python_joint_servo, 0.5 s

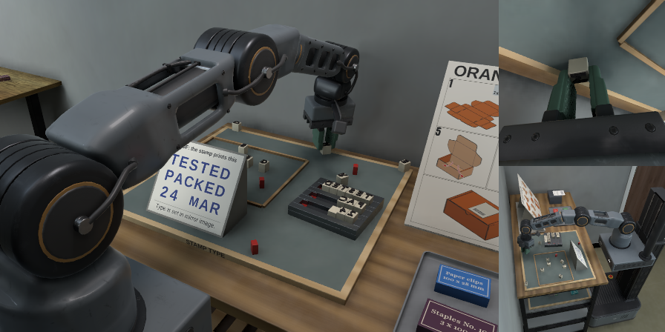R joints 5 72 36 6 68 -51, 716 -33 49, 10 10 -99, -70 72 0, 19. Torso joints 513. Base. Camera -141 -353 469, 75 45 -47, 52 -86 0
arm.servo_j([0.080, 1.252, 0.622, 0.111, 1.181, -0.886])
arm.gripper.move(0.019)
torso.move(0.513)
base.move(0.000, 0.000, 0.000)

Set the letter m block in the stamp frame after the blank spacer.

arm.servo_j([0.149, 0.866, 1.255, 0.142, 0.978, -1.252])
arm.gripper.move(0.013)
